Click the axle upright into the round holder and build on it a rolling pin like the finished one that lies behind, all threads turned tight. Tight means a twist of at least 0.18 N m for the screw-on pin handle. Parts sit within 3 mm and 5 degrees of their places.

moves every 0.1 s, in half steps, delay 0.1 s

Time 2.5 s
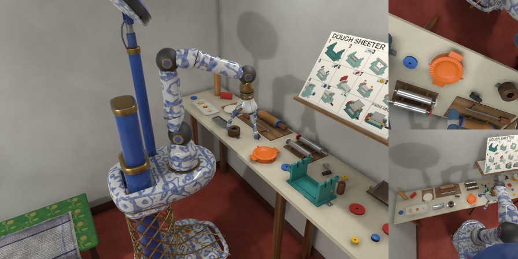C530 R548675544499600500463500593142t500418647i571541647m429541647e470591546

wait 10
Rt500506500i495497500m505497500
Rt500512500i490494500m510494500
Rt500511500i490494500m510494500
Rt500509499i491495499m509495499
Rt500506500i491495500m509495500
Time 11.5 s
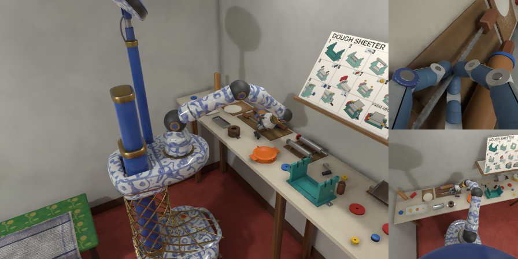C530 R583726642465559573565460564005t500490647i507504645m490507647e543640576

R490444515
R487438523
R486436529496498498500
R485438533491498496500
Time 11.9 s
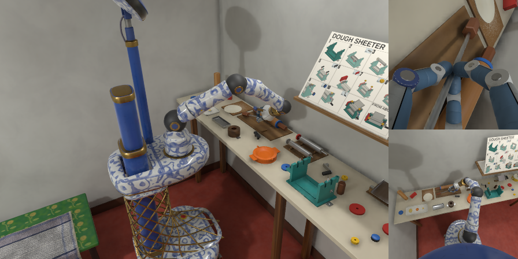C530 R581714646465560572565460564004t500490647i507504646m490507647e538631578

R481440535486500493500
R479446539480500491500
R479452543475500488500
R479458545469500485500
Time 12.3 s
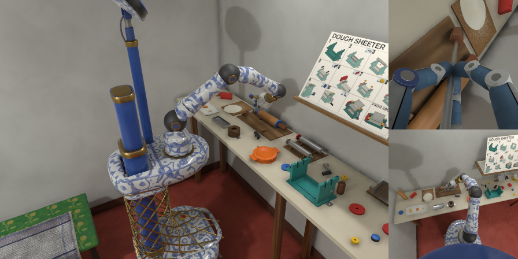C530 R578702654469570564562464570004t500490646i507505646m490507647e529620585

R479464545466500484500
R476468546466500484500t500505498i499499499m506494497
R475472548466500484500
R476478551466500484500
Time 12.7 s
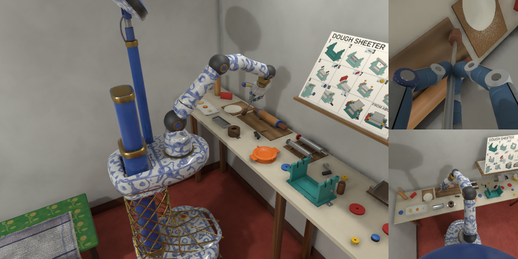C530 R572694665480589541558477578004t500490647i507505646m490507647e519614597

R476482551467500485500i498498499m506494496
R478488547471500486500
R478492541473500487500t500505497
R481496535477500489500m506494496
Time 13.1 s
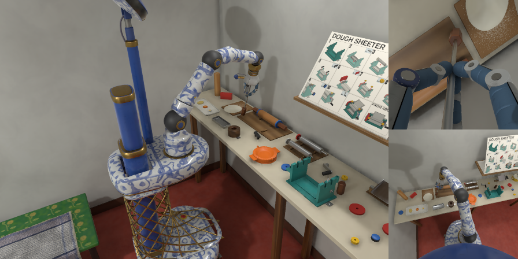C530 R568691674490598520557489582004t500490647i507504646m490507647e513615609

R485500531480500491500
R489502523482500491500
R490502522484500492500
R490500517487500494500
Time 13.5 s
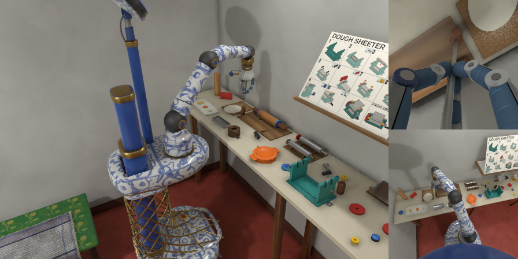C530 R566690679497600508556496583004t500490646i507504646m491507647e510619618

R492498512491500496500
R495490506493500497500
R496478503
R496466494497500501500
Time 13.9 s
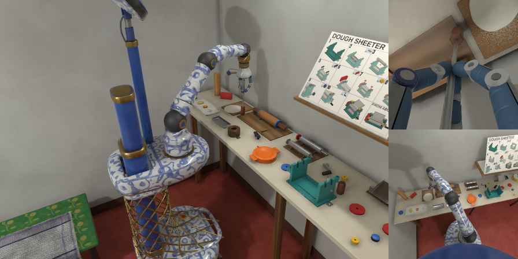C530 R564689681500600501556499583004t500490646i508504646m491507647e509620621

R493456486
R490452475
R485448462
R480452449
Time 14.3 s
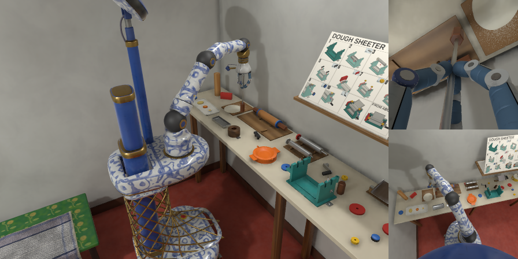C530 R562678676500600500556500583004t500490646i508504646m491507647e506615616

R475462437500498500500
R471472426
R468480418
R466490413
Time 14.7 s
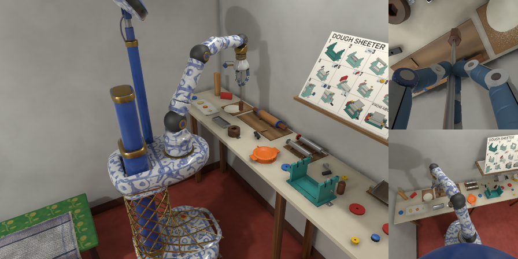C530 R557672663500600501555499583004t500490646i508504646m491507647e497603603

R465496410i497500498m506493496
R466502413
R466508417
R471514426497498501500
